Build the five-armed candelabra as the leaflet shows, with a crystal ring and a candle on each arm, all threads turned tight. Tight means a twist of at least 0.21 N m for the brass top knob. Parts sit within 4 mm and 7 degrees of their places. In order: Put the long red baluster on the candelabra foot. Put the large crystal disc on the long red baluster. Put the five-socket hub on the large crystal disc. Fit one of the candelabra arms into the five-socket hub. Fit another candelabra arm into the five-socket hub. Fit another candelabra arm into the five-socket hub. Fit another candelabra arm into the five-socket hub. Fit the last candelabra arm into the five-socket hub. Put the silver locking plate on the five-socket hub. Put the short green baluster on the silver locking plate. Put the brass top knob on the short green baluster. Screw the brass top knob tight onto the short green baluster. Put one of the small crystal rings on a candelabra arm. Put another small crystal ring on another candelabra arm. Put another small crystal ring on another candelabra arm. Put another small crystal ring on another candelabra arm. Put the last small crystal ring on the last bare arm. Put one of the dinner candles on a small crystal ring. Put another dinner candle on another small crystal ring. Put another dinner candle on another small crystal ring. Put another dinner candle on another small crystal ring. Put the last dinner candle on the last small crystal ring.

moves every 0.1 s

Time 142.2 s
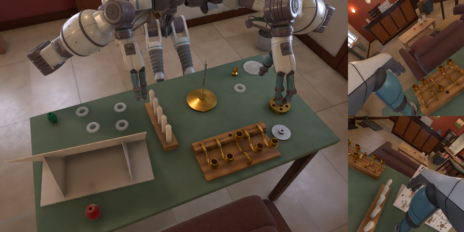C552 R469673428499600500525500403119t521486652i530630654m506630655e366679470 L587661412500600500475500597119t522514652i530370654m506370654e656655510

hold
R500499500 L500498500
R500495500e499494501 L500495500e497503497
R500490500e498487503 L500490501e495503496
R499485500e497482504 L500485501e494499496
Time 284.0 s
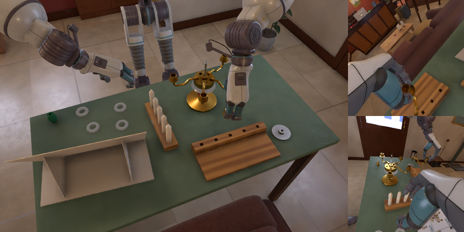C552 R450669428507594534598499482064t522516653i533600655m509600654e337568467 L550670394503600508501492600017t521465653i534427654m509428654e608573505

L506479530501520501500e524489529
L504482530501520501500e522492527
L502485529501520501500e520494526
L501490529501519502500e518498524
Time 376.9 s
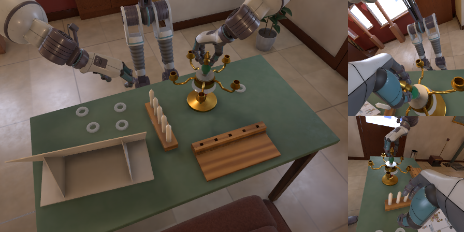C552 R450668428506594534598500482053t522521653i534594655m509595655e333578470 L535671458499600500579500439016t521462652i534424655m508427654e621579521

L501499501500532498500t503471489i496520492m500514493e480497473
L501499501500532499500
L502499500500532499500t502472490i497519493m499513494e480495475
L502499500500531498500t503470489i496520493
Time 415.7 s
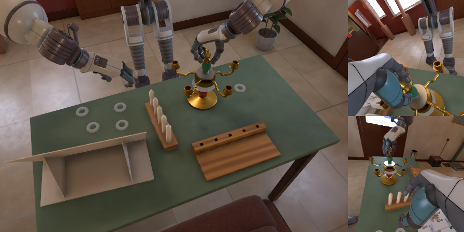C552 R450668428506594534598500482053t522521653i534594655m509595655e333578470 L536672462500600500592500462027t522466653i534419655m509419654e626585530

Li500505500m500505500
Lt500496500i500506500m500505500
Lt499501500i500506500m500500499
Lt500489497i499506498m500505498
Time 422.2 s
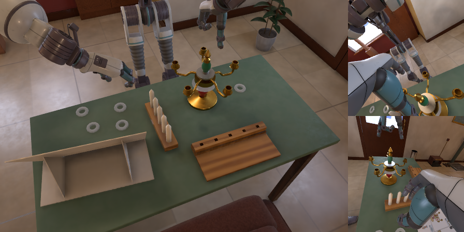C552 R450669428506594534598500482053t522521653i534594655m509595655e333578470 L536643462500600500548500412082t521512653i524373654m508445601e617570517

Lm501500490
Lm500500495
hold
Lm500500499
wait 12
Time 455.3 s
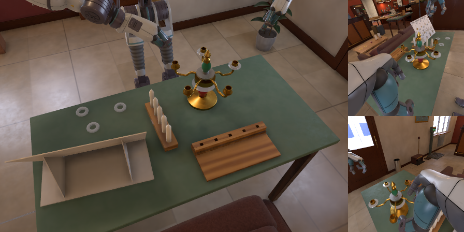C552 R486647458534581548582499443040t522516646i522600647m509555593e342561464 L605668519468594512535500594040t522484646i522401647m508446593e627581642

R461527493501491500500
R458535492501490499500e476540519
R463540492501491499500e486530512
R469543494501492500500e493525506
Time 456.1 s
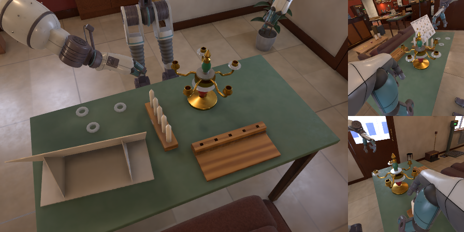C552 R459680453523579556593499463040t522516646i522600647m509555593e331586471 L606669519468594512535500594040t522484646i522401647m508446593e627581642

R476549495500494500500e506521495
R477548495500494500500e507520494
R477549496500494501500e509521493
R476547496500494501500e509520494
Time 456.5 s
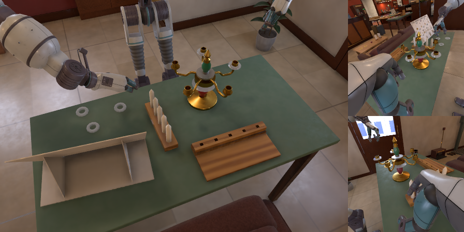C552 R449701451518579559596499472040t522516646i522600647m509555593e334595469 L605669519468594512535500594040t522484646i522401647m508446593e627581642

R478544495500495500500
R480540497500496500500e507524498
R484533497500496500500e505522499
R488523498
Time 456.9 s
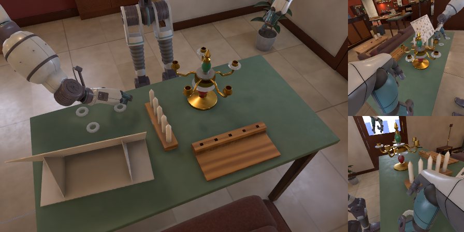C552 R440717449514578560598499479040t522516646i522600647m509555593e337605468 L605668519468594512535500594040t522484646i522401647m508446593e627581642

R493516499500498501500
R497507499
hold
hold
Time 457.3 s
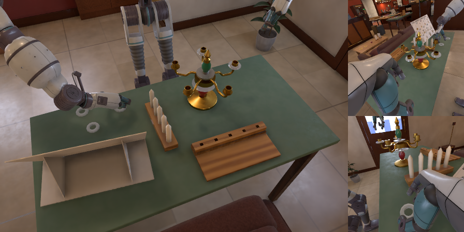C552 R439721449512579561598500480040t522516646i522600647m509555593e338607468 L605668519468594512535500594040t522484646i522401647m508446593e627581642

hold
R500507500t501502496i501497496
R500514500t500503499i500498500e502514503
R501519501t501506499i501494499m500500498
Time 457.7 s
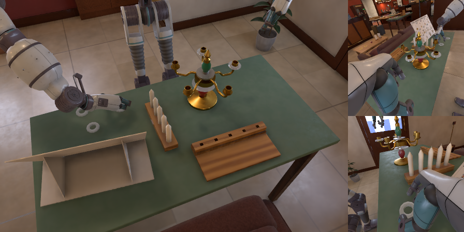C552 R439725449512579561598500480037t522519644i522598646m509555593e339610468 L605668519468594512535500594040t522484646i522401647m508446593e627581642

R501519501499500500500t501501496i501499496m500499500
R501517500t500503499i500497499m500500499
R500513500t500507499i501494499m500500496
R501507500t500499500i500501500m500500501
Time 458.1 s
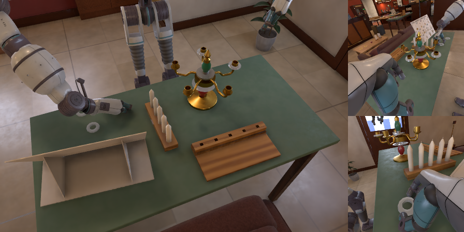C552 R439731449512579560598500480030t523523642i523593644m509555590e341614468 L605668519468594512535500594040t522484646i522401647m508446593e627581642

Rt500501498i500499498m500499500
Rm500500499
Rm500500496
R500501500i500498499m500500496
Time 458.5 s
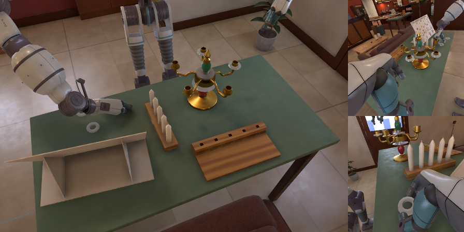C552 R439732449512579560598500480031t523522641i523593642m509554588e341615468 L605668519468594512535500594040t522484646i522401647m508446593e627581642

R500502501m500500497
R500503501
R500504501t500504499i501497499m500500499
R500504502m500500499
R500504502t499505499i501496499m500500498
R500504502t498506498i500495498
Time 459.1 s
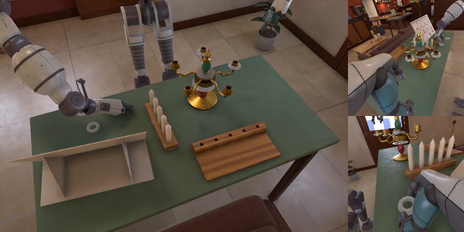C552 R439732449512579560598500480031t524522640i524593641m509554585e341615468 L605668519468594512535500594040t522484646i522401647m508446593e627581642

Ri500494498m500501498
Rt498507498
R500502501t499508498i501493498m500500498
hold
R500500501t499509498i501492497m500500498
R500498501
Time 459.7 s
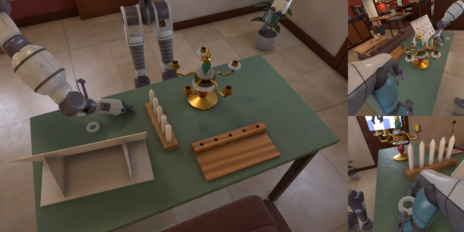C552 R439732450512579560598500480030t524523638i524593639m509555582e341615468 L605668519468594512535500594040t522484646i522401647m508446593e627581642

R500490500t500510497i501491497m500501498
R501481499500499499500e496488500
R506471500500498499500
R513465503500497500500
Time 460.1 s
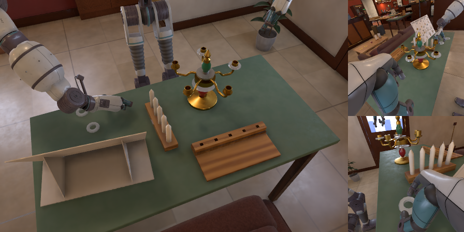C552 R440725450512579560598499482029t523525637i524592639m509556580e339611468 L605668519468594512535500594040t522484646i522401647m508446593e627581642

R521460507500496500500
R527458510500495500500t501509498i502490497m500500499e501482493
R530457511500494500500e505482490
R531457511500494500500e506484490
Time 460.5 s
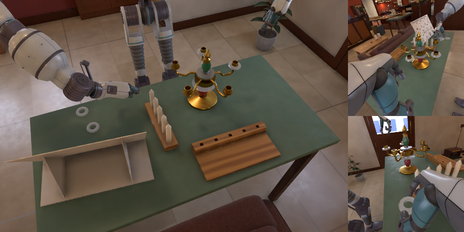C552 R450708454508580560599499488029t524525637i524592639m509556579e339604466 L605669519468594512535500594040t522484646i522401647m508446593e627581642

R531456511500494499500e507485490
R530457512501494499500e509486489
R532458512501493499500e512487487
R534460512500493499500e516488484
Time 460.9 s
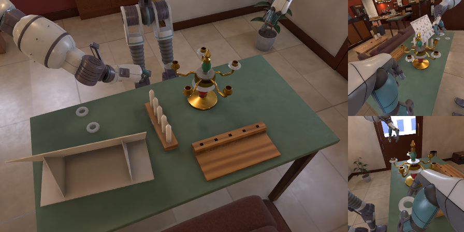C552 R462690459503580560600498497029t524525637i525592639m509556579e343597462 L605668519468594512535500594040t522484646i522401647m508446593e627581642

R538467514500492499500e522491480
R543472516500492499500e529493476
R547478517500491499500e537496473
R549486519500491499500e543499472
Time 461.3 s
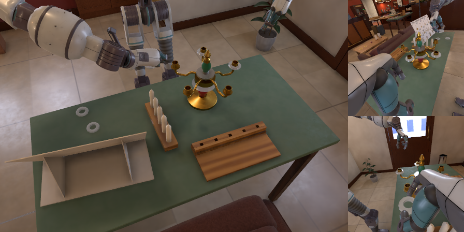C552 R479678465497580559600497509029t524525637i525592639m509556579e355594452 L605668519468594512535500594040t522484646i522401647m508446593e627581642

R550492519500491499500e547502472
R548496518500491499500e548504474
R541503516500492499500e543508480
R531508512500494499500e535509486
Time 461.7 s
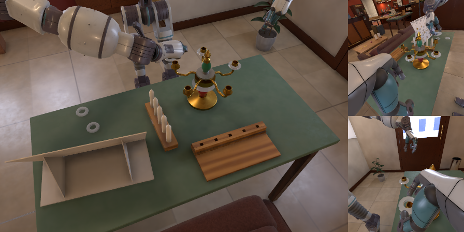C552 R498676473489580558597496523029t524525637i525592639m509556579e375595441 L605669519468594513535500594040t522484646i522401647m508446593e627581642

R518513507500497499500
R507514503
R501508500
hold
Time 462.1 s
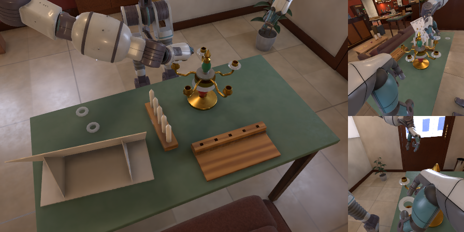C552 R503681475488580558597496525029t524525637i525592639m509556579e381599440 L605668519468594512535500594040t522484646i522401647m508446593e627581642

R500501500
hold
hold
hold
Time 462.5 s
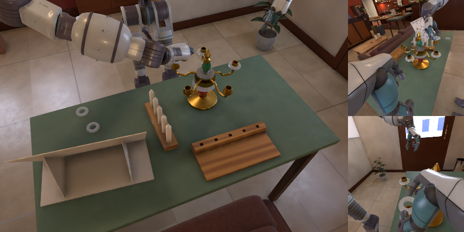C552 R503681475488581558597496525029t524525637i525592639m509556579e381599440 L605668519468594512535500594040t522484646i522401647m508446593e627581642

R498501499499500498500
R497503498499500496500
R497504498500500495500
R497504499500500495500
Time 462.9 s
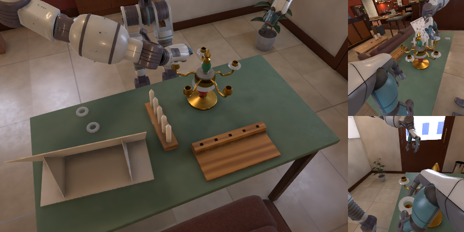C552 R503682474492581558596491525029t524525637i525592639m509556579e378601441 L605668519468594512535500594040t522484646i522401647m508446593e627581642

R498504499500499496500
R498503499500499496500
hold
hold
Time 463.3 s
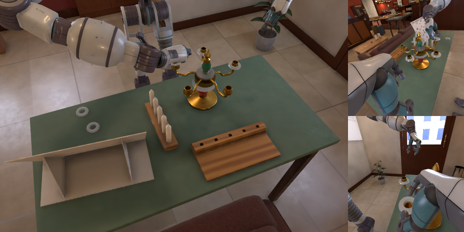C552 R502684474496582558596486526029t524525637i525592639m509556579e376605442 L605668519468594512535500594040t522484646i522401647m508446593e627581642

hold
hold
R500502500499501499500
R500503500
R500505501499500499500
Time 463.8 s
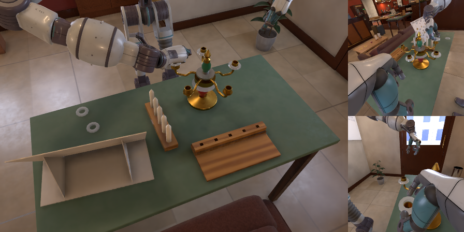C552 R502684474497582557596486525029t524525637i525592639m509556579e375605443 L605668519468594512535500594040t522484646i522401647m508446593e627581642

R500505500
R500504500
hold
hold
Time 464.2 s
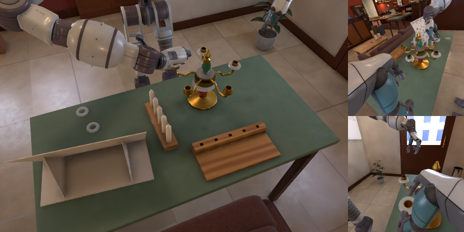C552 R502686474497582556595485526029t524525637i525592639m509556579e376606443 L605668519468594512535500594040t522484646i522401647m508446593e627581642

hold
R500504501e503499499
R501508500
R501510500500500501500
R501510500
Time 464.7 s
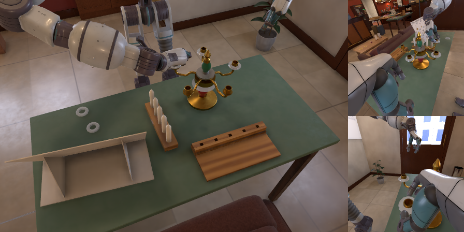C552 R502688474497582557595486526029t524525637i525592639m509556579e377607443 L605668519468594512535500594040t522484646i522401647m508446593e627581642

hold
hold
hold
hold
Rt501507499i501493497
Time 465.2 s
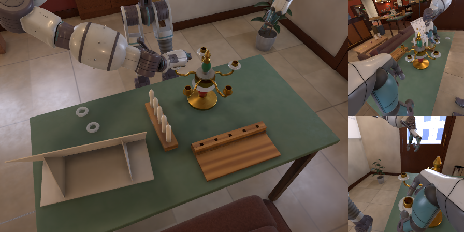C552 R502690474497582557596486526029t524525637i525592639m509556579e377607443 L605668519468594512535500594040t522484646i522401647m508446593e627581642

Rt500502500i500497499
Rt500500501i500500501
Rt499499502i500501502
Ri500501503
R500501500t498499502i499502503
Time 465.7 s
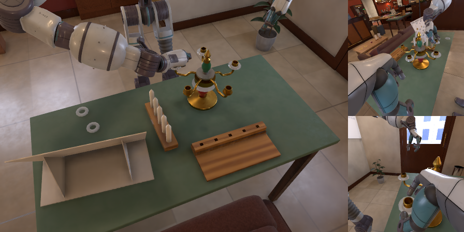C552 R502689474497582557596486526031t523523639i524593641m509556579e377607443 L605668519468594512535500594040t522484646i522401647m508446593e627581642

Rt498497506i499502506
Rt497497507i498502507
Rt499497506i499503506
Rt500499502i499501503
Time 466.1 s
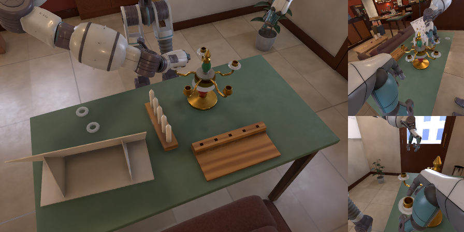C552 R502690474497582557596486526037t521519646i523597649m509556579e377607443 L605668519468594512535500594040t522484646i522401647m508446593e627581642

Rt501499500i500501499m500499505
Rt501498500i500501498m500498509
Rm500498509
Rt500498500m500500507
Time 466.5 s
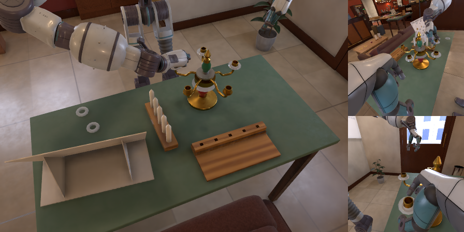C552 R502690474497582557596486526038t522518646i522599648m509553587e377607443 L605668519468594512535500594040t522484646i522401647m508446593e627581642

R500498500i499501499m500501505
R499490500
R496481499
R485479497e484485504
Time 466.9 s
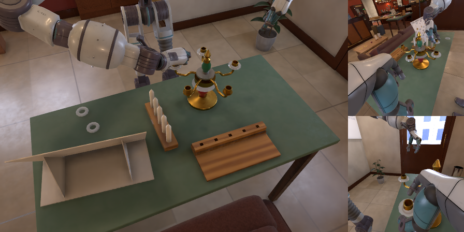C552 R502686474497583556596486526040t522517646i522599647m509554592e376605443 L605668519468594512535500594040t522484646i522401647m508446593e627581642

R471482494501499501500e476485508
R458489489501498502500e469488513
R450495486501497502500e466492517
R446499485501497502500e466493519
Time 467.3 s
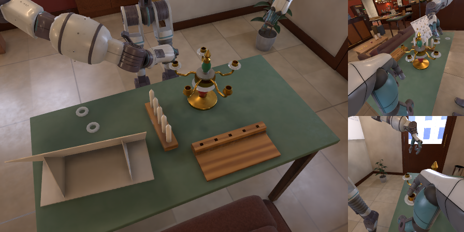C552 R486681470494582557595488528040t522517646i522600647m509554592e363600448 L605668519468594512535500594040t522484646i522401647m508446593e627581642

R446500485501497503500e468493519
R447502486501497503500e471493518
R447504485501497503500e474494518
R447508485501497503500e477496517
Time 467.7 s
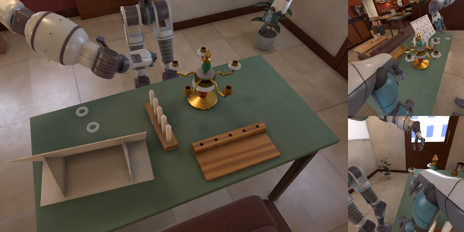C552 R464681463490582557595490531040t522517646i522600647m509554592e350597456 L605669519468594512535500594040t522484646i522401647m508446593e627581642

R447511485501496503500e479498516
R448516486501496503500e483500514
R449519486501497503500e486501513
R451523486500497503500e489502511
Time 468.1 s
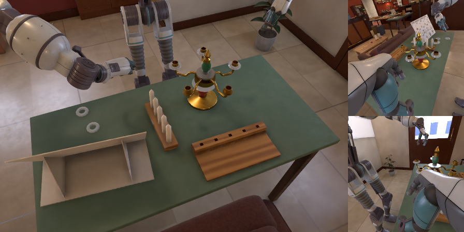C552 R442687457486581557594492534040t522517646i522600647m509554592e341597463 L605668519468594512535500594040t522484646i522401647m508446593e627581642

R453528487500497503500e492505508
R455531488500497503500e495507506
R456532488500497503500e497507504
R456533488500497503500e499508502
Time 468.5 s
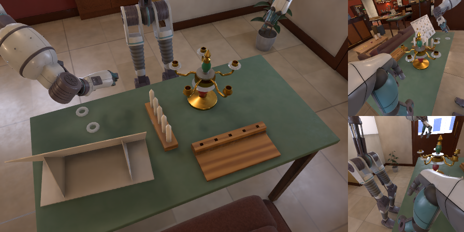C552 R423699451481580557593495538040t522517646i522600647m509554592e338599466 L605668519468594512535500594040t522484646i522401647m508446593e627581642

R456534488500497503500e501510501
R457533487500497502500e502510500
R458531488500498502500e504509499
R463530491500498503500
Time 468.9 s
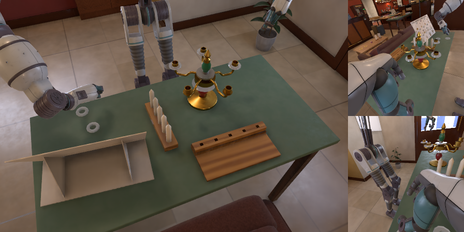C552 R405712446478579557592497540040t522517646i522600647m509554592e339604466 L605669519468594513535500594040t522484646i522401647m508446593e627581642

R470524492
R478519494499498502500
R484512495
R492506497
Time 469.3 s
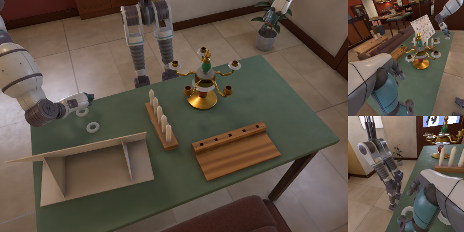C552 R395720443475579556591499542040t522517646i522600647m509554592e340607466 L605668519468594512535500594040t522484646i522401647m508446593e627581642

R497503500500499501500
hold
hold
R503507499t500501497i500498497
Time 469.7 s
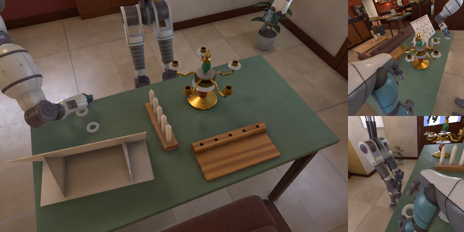C552 R394721443474579556590499543040t522517646i522600647m509554592e341607466 L605668519468594512535500594040t522484646i522401647m508446593e627581642

R504514498500501500500t501503496i500499499
R503520499t500504500i500496500m500500499e510509493
R502521499t500500498i500499498m500500501
R501519500t500501499i500498499m500500501
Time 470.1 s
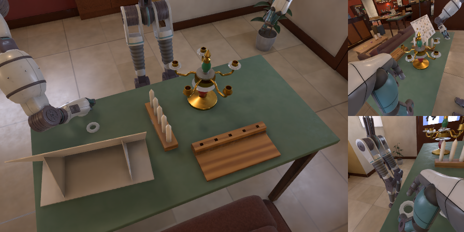C552 R395728442475578557591499542035t522520644i522596645m509554592e344611463 L605669519468594512535500594040t522484646i522401647m508446593e627581642

R500514500499500500500t501506498i501494499m500500497
R499507500t500500498i500500498m499500500
Rt500501500i500499499m499500500
R500501501m500500499
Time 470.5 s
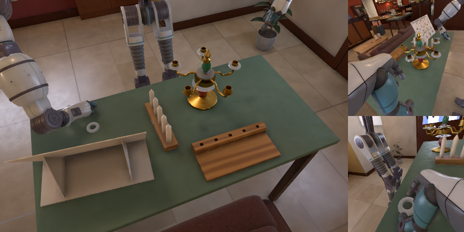C552 R395732442475579556591499542033t523521641i523595643m508554592e346613463 L605668519468594512535500594040t522484646i522401647m508446593e627581642

Rt500503499i500498499m501500496
Ri500497499
R500502501t500504499m500500496
R500502501t500504499i500496499m500500497
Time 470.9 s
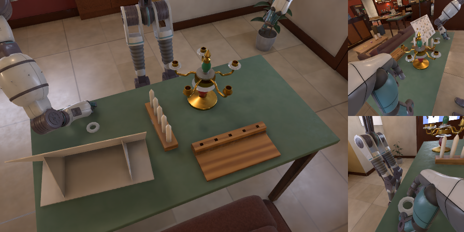C552 R395732443475579556591500542031t523522641i523593643m509555587e346613463 L605668519468594512535500594040t522484646i522401647m508446593e627581642

R499503501t500505499m500500497
R499504502i501495499m500500498
Rt500506498i501495498m500500498
R499504502t500507498i501494498m500500498
Rt500508498i501494498m500500498
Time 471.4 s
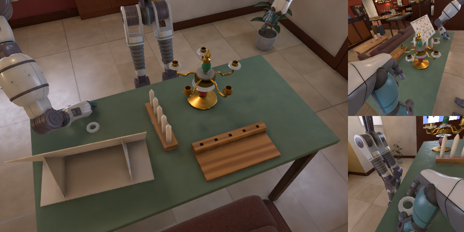C552 R395732443475579556591499542031t524523639i524593641m509555583e346614463 L605669519468594512535500594040t522484646i522401647m508446593e627581642

Ri501493498m500501498
R499502501t499509498i501492498m500501498
R499501501
R499500501t499511497i501491497m500500498
R500498500
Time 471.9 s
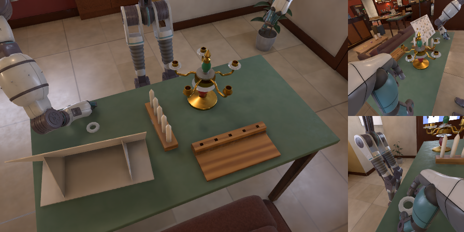C552 R395732443475579556591500542030t523523638i524592640m509556580e346614463 L605669519468594512535500594040t522484646i522401647m508446593e627581642

R501490499
R504481498
R512474498e495485500
R523470498e499485496
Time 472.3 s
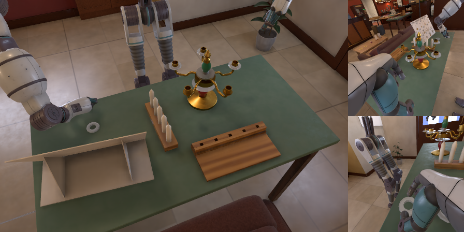C552 R399724443475579556591500542028t522525638i524591640m509555580e343610464 L605668519468594512535500594040t522484646i522401647m508446593e627581642

R535469497501499500500e504488493
R543472497t502509498i501491497m500500499e509492490
R548473497e513493487
R548473497501500500500e514493487
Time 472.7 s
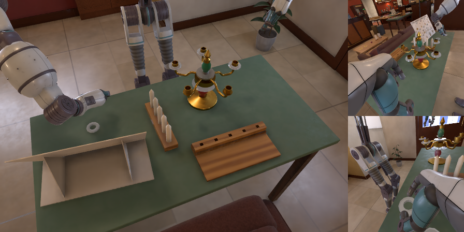C552 R417712442474579556590500543028t523525638i524591640m509555579e347605460 L605668519468594512535500594040t522484646i522401647m508446593e627581642

R547472497501499500500e516494486
R547473498e517494486
R547473498e518494485
R547473498e520494485
